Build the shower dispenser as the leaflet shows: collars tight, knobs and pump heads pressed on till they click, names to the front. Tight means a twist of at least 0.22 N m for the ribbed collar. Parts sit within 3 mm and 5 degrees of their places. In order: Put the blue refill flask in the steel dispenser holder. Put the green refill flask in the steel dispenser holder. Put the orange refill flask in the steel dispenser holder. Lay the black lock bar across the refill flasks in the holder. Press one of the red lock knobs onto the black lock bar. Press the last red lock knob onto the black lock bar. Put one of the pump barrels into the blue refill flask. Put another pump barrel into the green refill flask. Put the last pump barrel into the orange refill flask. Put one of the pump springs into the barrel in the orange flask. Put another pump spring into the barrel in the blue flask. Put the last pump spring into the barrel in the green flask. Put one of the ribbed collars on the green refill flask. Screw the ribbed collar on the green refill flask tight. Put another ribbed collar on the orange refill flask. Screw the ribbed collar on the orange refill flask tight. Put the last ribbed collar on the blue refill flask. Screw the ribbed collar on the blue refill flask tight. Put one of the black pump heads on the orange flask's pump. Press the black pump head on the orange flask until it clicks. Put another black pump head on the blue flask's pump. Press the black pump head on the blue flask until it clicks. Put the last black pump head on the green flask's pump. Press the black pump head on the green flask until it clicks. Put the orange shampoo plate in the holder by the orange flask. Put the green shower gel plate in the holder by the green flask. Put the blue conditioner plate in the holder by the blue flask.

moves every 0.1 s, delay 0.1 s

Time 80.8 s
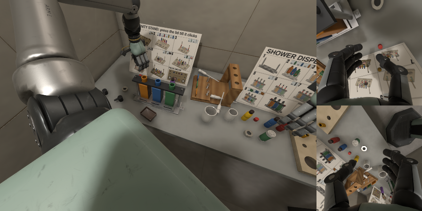C554 R612585300500600500416500446066t500457645i523541647m500541647r477541647e607493225 L473621407505600496430506571034t500526645i523475647m500475647r477475647e430518352 E545555

L487537520500484500500
L491528513500489500500
L495519506501494499500
L499510502501497499500
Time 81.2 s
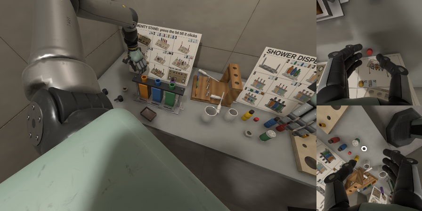C555 R612585300500600500416500446066t500457645i523541647m500541647r477541647e607493225 L469634414506600496418507557034t500526645i523475647m500475647r477475647e434525356 E545555

L500504500
L500500499
hold
hold
hold
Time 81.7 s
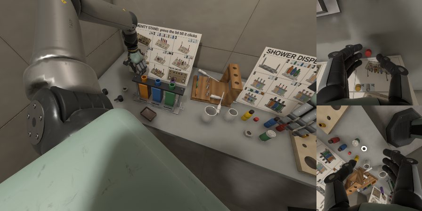C554 R612585300500600500416500446066t500457645i523541647m500541647r477541647e607493225 L468636414506600496418507556034t500526645i523475647m500475647r477475647e434526356 E545555

L503507502
L507515504
L506518503500500501500
L503516501
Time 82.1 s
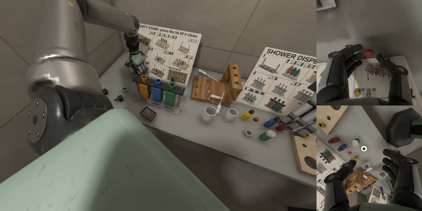C554 R612585300500600500416500446066t500457645i523541647m500541647r477541647e607493225 L470641416505600496418507556034t500526645i523475647m500475647r477475647e439529359 E545555

L500509498
hold
hold
hold
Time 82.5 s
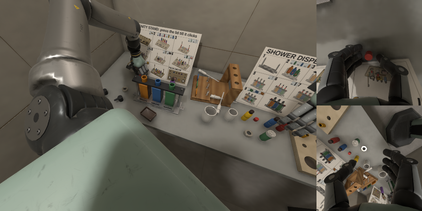C554 R612585300500600500416500446066t500457645i523541647m500541647r477541647e607493225 L471644416505600496418506556034t500526645i523475647m500475647r477475647e439530359 E545555

Lt500499501i500502500m500502500r500503500
Lt500496501i500505500m500505500r500506500
Lt500492500i500509500m500508500r500509500
Lt500489500i500511500m500510500
Lt500494500i500505500m500505500r500507500
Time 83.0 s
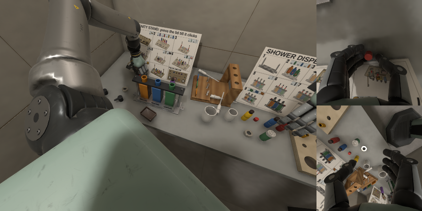C554 R612585300500600500416500446066t500457645i523541647m500541647r477541647e607493225 L471644416505600496418506556021t500521645i523483647m500482647r477481647e439530359 E545555

L500500499t500495500i500505500m500505500r500507499
Lt500498499i500501499m500502499r500502499
Lt500493497i500503498m500504498r500502498
Lt500489495i500504498m500506497r500503498
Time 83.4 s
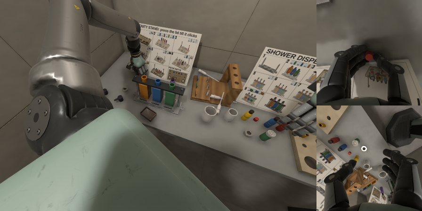C554 R612585300500600500416500446066t500457645i523541647m500541647r477541647e607493225 L470644416505600496418506556016t500518645i523487646m500484647r477484646e440530359 E545555

Lt500489496i500504499m500507498r500504499
Lm500509497
Lm500510497
Li500502499m500512496
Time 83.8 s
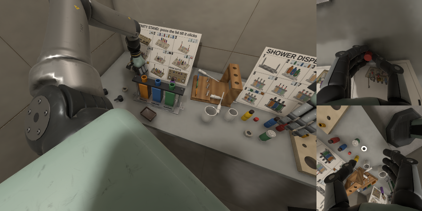C554 R612585300500600500416500446066t500457645i523541647m500541647r477541647e607493225 L471644416505600496418507556014t500514643i523491645m500482647r477487646e439530359 E545555

Li500501500
Li500501500
L500497498
L500488498500501500500
L500477496500504500500t500495498m500511496r500502499
L500467488501513500500t500498500i500498501m500509497r500501500
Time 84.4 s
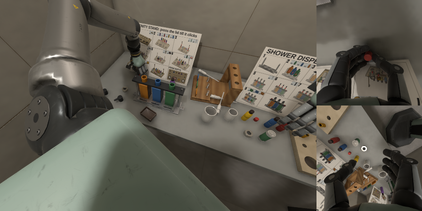C555 R612585300500600500416500446066t500457645i523541647m500541647r477541647e607493225 L471641416505600496418507557014t500514644i523492645m500482647r477488646e438527358 E545555

L501462481501521500500t500499500i500497501m500508498r500499500
L501460477501527501500
L501460476501530501500t500496499i500499500m500508498r500499500e489477487
L501461475501532501500t500494498i500501500m500508497r500501500
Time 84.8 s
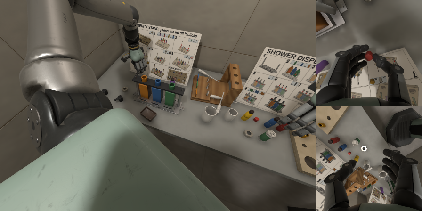C554 R612585300500600500416500446066t500457645i523541647m500541647r477541647e607493225 L471625408504600497442505581015t500516645i523489645m500483647r477488645e431517352 E545555

L501464475500532501500t500492497m500509497
L501466475500531502500t500491497i500502499r500502499
L501469475500531502500t500491496i500502499m500510496r500503499
L501472475500531501500r500502499
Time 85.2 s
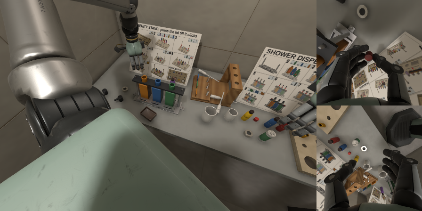C554 R612585300500600500416500446066t500457645i523541647m500541647r477541647e607493225 L471610398501600497486504599015t500515644i523491645m500483647r477489645e427506345 E545555

L501477476499530501500t500492497i500502500m500512496r500502500
L501481475499531501500t500496499i500500501m500511497r500499501
L501484475499531501500t500499500i500498501m500509497r500497501
L501488475499531501500t500498500r500498501
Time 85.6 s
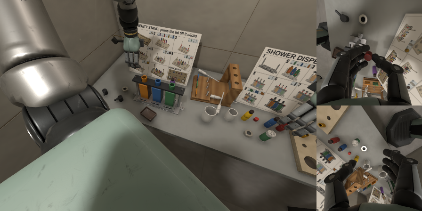C554 R612585300500600500416500446066t500457645i523541647m500541647r477541647e607493225 L472601388498600496532504595015t500515644i523492645m500483647r477490645e425498338 E545555

L501492476499531500500
L501498477498529500500m500507498
L501504480498525501500i500499500
L500510487499516501500r500499500
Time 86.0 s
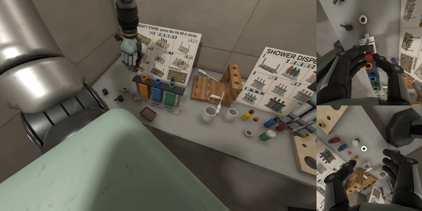C554 R612585300500600500416500446066t500457645i523541647m500541647r477541647e607493226 L472599378495600496570506571015t500517645i523490646m500484647r477488646e425494334 E545555

L500513494500507500500t500497499m500506498
L500511497
L500505498
L500501498500500500500
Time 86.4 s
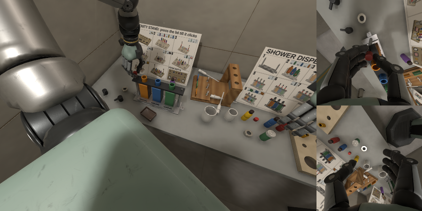C554 R612585300500600500416500446066t500457645i523541647m500541647r477541647e607493226 L472604376495600496578507563016t500517645i523489646m500484647r477488646e425496335 E545555

Lt500496499
hold
hold
L500498498502500500500
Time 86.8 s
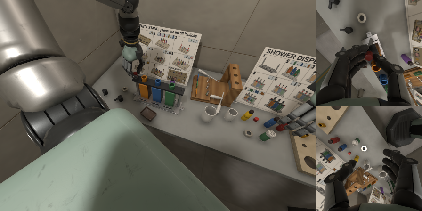C554 R612585300500600500416500446066t500457645i523541647m500541647r477541647e607493226 L472604376495600496578507563015t500517645i523489646m500484647r477488646e425496336 E545555

L500498498503500501500
L500500498
L500503498
L500504498
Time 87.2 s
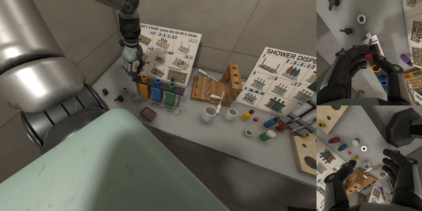C554 R612585300500600500416500446066t500457645i523541647m500541647r477541647e607493226 L472605376494600498578506563015t500517645i523489646m500484647r477488646e425496336 E545555

L500503498
L500502498501500500500
L500502499
L500502499
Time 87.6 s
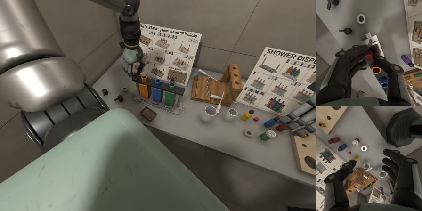C554 R612585300500600500416500446066t500457645i523541647m500541647r477541647e607493226 L472606375494600499578506563015t500517645i523489646m500484647r477488646e425497336 E545555

L500502499
hold
L500500498
hold
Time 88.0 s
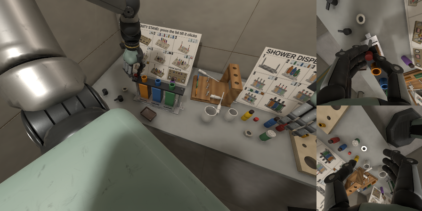C554 R612585300500600500416500446066t500457645i523541647m500541647r477541647e607493225 L472607376494600499578506563015t500517645i523489646m500484647r477488646e425497336 E545555

hold
L500501499
L500502499
L500503499
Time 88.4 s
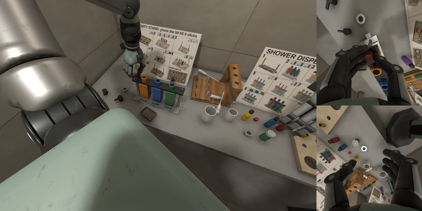C554 R612585300500600500416500446066t500457645i523541647m500541647r477541647e607493226 L472608376494600499578506563015t500517645i523489646m500484647r477488646e425497337 E545555

L500502499
L500502498
L500503498t500496498m500507498r500501500
Lt500495498i500501500m500508498
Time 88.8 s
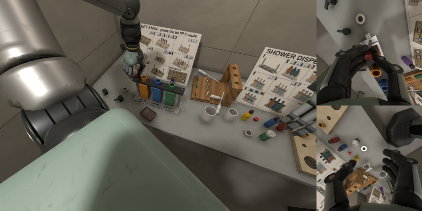C554 R612585300500600500416500446066t500457645i523541647m500541647r477541647e607493226 L473609376494600499577505563015t500516645i523489646m500483647r477488646e425498338 E545555

Lt500494498m500510497r500502499
L499500498t500493497i500502499r500502499
L499498498t500492497i500503499m500512496r500503499
L500496498500500500500
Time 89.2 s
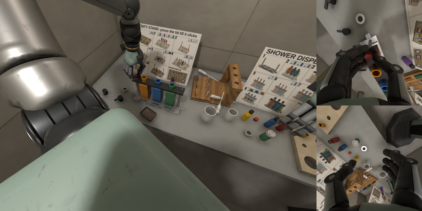C554 R612585300500600500416500446066t500457645i523541647m500541647r477541647e607493226 L473609376494600499578505563015t500515644i523491645m500483647r477490645e425498337 E545555

L500495498t500493498i500501500m500510497r500501500
Lt500495498i500499500r500499500
L500496498t500494497
Lt500493497
Lt500492497i500501500m500510496r500501500
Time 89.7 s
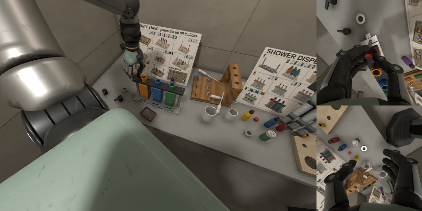C554 R612585300500600500416500446066t500457645i523541647m500541647r477541647e607493225 L472608375494600499577505563015t500516645i523492645m500483647r477490645e424497336 E545555

Lt500494498i500501500m500508497r500501500
L500499498t500498499m500503499
L500501498t500501500i500499500m500499500r500499500
L500501498i500498500r500498500
Lt500501500m500499500
Lt500502500i500498500m500499500r500498500
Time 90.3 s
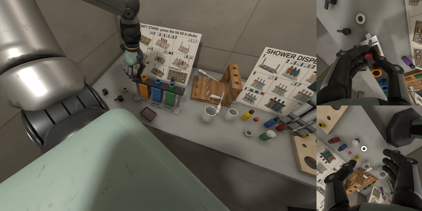C554 R612585300500600500416500446066t500457645i523541647m500541647r477541647e607493226 L473609376494600499578505563018t500517645i523490645m500482647r477489645e424498337 E545555

Lt500504500i500496500m500497500r500496500
Lt500509500i500490501m500494499r500491501
Lt500510500i500489501r500490501
Lt500510500i500491501m500497499r500492501
Lt500508501i500495501
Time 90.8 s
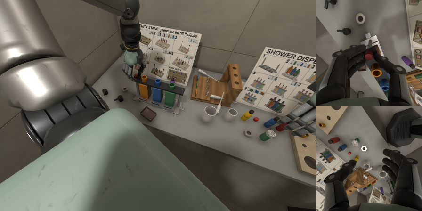C554 R612585300500600500416500446066t500457645i523541647m500541647r477541647e607493226 L473609376494600499578505563029t500523644i523481646m500477647r477481646e424498337 E545555

Lt500506501m500501500
L500499499t500501501
Lt500497500i500499500
Lt500496500
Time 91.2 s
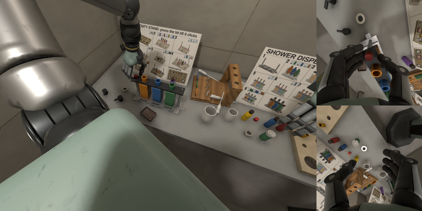C554 R612585300500600500416500446066t500457645i523541647m500541647r477541647e607493225 L473609376494600499578505563034t500528645i523478646m500477646r477478646e424498337 E545555

R500498498 L500497498t500496500
R500493498e500495502 L500492499e503493501
R500486498e500488502 L500486499e503486501
R500480499e499482502 L500480498e503481501
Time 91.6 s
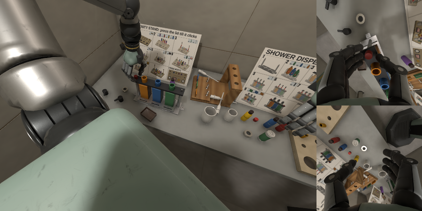C554 R612585300500600500416500446066t500457645i523541647m500541647r477541647e607493225 L473608376494600499578505563030t500525645i523477646m500477646r477478646e425497337 E545555

R500475498e498479502 L499475498e502479500
R500473498e498478502 L499473498e501478500
R500477498e499480502 L500477498e502479501
R500480499e500481503 L500479499e503480502
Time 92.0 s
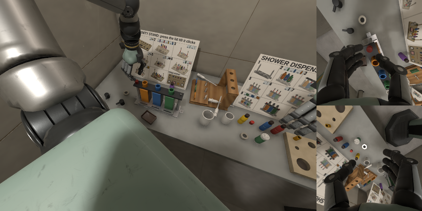C554 R612583300500600500416500446066t500457645i523541647m500541647r477541647e606492225 L473607375494600499578505563030t500525645i523477646m500477646r477478646e425497336 E545555

R500480499e500481503 L500479499e502480502
R500479499e500480502 L500479498e502480502
R500479498e500480502 L500479498e502480502
R500478498e500480502 L500478498e502480502
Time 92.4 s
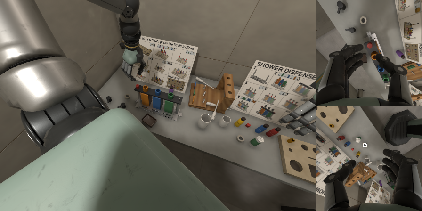C554 R612583300500600500416500446066t500457645i523541647m500541647r477541647e606492225 L472607375494600499578505563030t500525645i523477646m500477646r477478646e424497336 E545555

R500479498e500480502 L500478498e502480502
R500478498e500480502 L500477499e502479502
R500479498e500480503 L500478499e502479502
R500481499e500481503 L500481498e503480503
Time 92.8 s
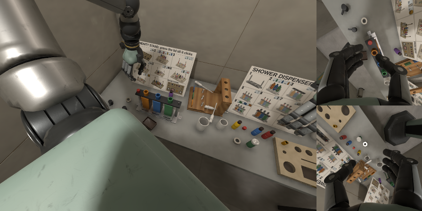C554 R612583300500600500416500446066t500457645i523541647m500541647r477541647e607492225 L473607376494600499578505563030t500524645i523477646m500477646r477478646e424497336 E545555

R500486499e501483504 L500485498e503483505
R500492498 L499491498e502490504
hold
L500499499
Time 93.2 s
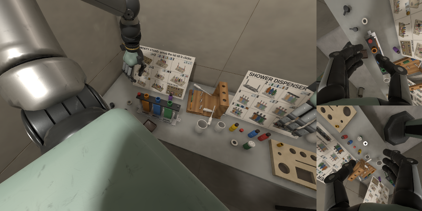C554 R612585300500600500416500446066t500457645i523541647m500541647r477541647e607493226 L472609375494600499578505563030t500524645i523477646m500477646r477478646e425498337 E545555

hold
hold
hold
B501499504
B502496513
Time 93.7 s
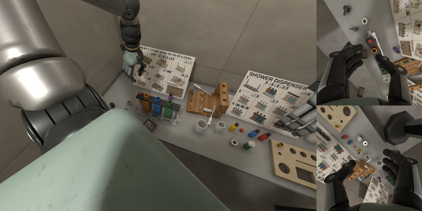C554 R612585300500600500416500446066t500457645i523541647m500541647r477541647e607493226 L473609376494600499578505563030t500524645i523477646m500477646r477478646e424498337 E545555

B505492526
B507488539
B510484551
B512482560
